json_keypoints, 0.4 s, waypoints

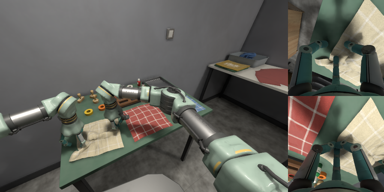R 559 -21 33, 1 -5 -100, -17 98 -5, 0, tips 0 -6 146, 6 1 141, -7 7 147. L 536 185 17, -2 10 -99, 94 -34 -5, 50, tips 0 33 146, 28 -16 147, -29 -16 146. Base. Head -19 35. Camera 110 -27 533, 78 -26 -57, -32 -95 0
{"right": {"points": [557.5, -14.4, 152.9, 560.7, -30.4, 33.6, 557.3, -10.7, 32.5], "thumb": [0.0, -6.1, 146.4], "index": [5.5, 0.8, 140.9], "middle": [-7.1, 7.1, 146.6]}, "left": {"points": [538.1, 172.5, 136.4, 568.9, 173.0, 15.3, 503.6, 196.8, 18.8], "thumb": [0.0, 32.7, 146.3], "index": [28.4, -16.2, 146.8], "middle": [-28.8, -16.4, 146.3]}, "base": [0.0, 0.0, 0.000], "head": [-0.327, 0.604]}

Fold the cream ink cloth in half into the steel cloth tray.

{"right": {"points": [557.7, -14.3, 152.9, 563.2, -43.5, 34.3, 555.2, 2.6, 31.8], "thumb": [0.0, 19.3, 128.4], "index": [-14.9, -8.5, 124.9], "middle": [24.3, -13.6, 118.3]}, "left": {"points": [538.3, 172.6, 135.3, 562.0, 175.7, 14.6, 510.7, 194.4, 17.4], "thumb": [0.0, 20.6, 147.3], "index": [28.0, -15.7, 146.7], "middle": [-18.5, -10.1, 147.0]}}
